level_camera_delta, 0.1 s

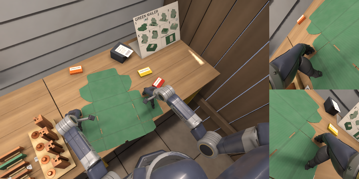R 152 872 439, 6 99 -11, -46 12 88, 96, tips 15 -12 123, 21 106 124, 4 106 125, -13 107 122, -28 104 102. L -253 873 283, 4 99 -12, 29 -12 -95, 83, tips 15 2 124, 21 -95 125, 4 -96 125, -12 -96 122, -28 -97 106. Base. Camera 896, 6 86 51, 100 -7 0

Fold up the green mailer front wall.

R500504500500500500500t500500500i500500500r500500500 L500503499500500500501t500501501i500500500m500499500r500500500l500500500 B500500500
